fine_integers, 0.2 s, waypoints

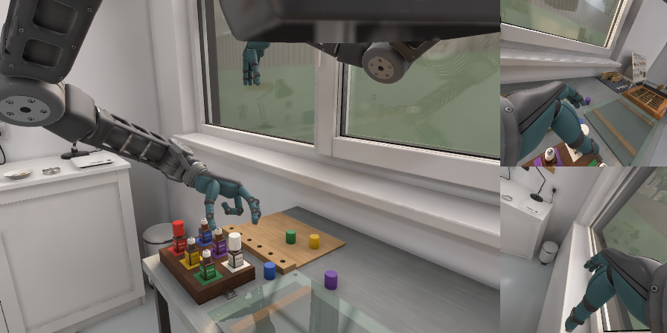R 672 -45 421, 0 0 -100, 100 1 0, 96, tips 15 -12 123, 21 106 124, 4 106 125, -13 107 122. L 304 109 134, -74 -2 -67, -1 100 -2, 78, tips 15 0 124, 24 -91 126, 6 -95 125, -10 -40 66. Camera -325 234 432, 93 -25 -27, -26 -96 -3
67192,-4484,42066,-22107,-22295,37,9600,1496,-1205,12306,2111,10565,12424,396,10633,12532,-1254,10669,12162,30443,10874,13424,16,-23058,324,7795,1512,5,12436,2360,-9123,12552,621,-9457,12509,-985,-4010,6558

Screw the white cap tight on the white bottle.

67177,-4475,42051,-22131,-22273,42,9600,1492,-1200,12307,2113,10562,12425,393,10631,12533,-1256,10666,12164,30228,10940,13456,3846,-24364,1542,5683,1510,-1244,12436,2359,-7961,12552,621,-8246,12509,-983,-4009,6568
